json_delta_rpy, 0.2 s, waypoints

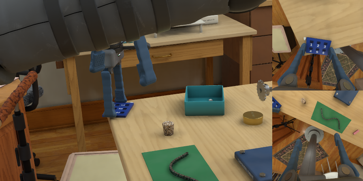R 399 -115 215, 0 0 -100, 12 -99 0, 124. L 569 177 19, 0 0 -100, -79 -61 0, 85. Camera -53 -780 468, 55 76 -34, 79 -61 -8

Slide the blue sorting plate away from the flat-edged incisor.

{"right": {"position": {"x": 0.3, "y": 0.1, "z": -0.1}}, "left": {"position": {"x": -1.4, "y": -1.5, "z": -3.6}, "rotation": {"roll": 0.1, "pitch": 0.0, "yaw": 0.0}, "grip": 0.68}}
